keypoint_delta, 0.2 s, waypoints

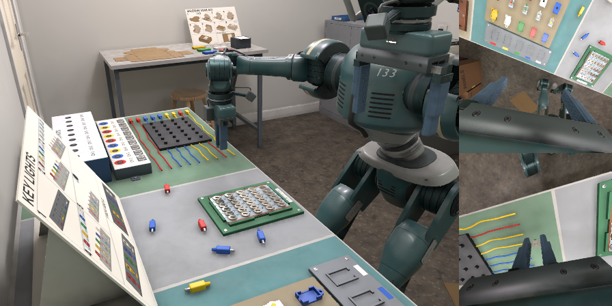R -34 432 1027, -1 100 1, 37 1 -93, 20. L 233 193 553, 0 100 0, -54 0 84, 110. Base. Camera 501, -1 41 91, 100 3 0

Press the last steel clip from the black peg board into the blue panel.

R568507399499501472503500524 L499500500 B500500500
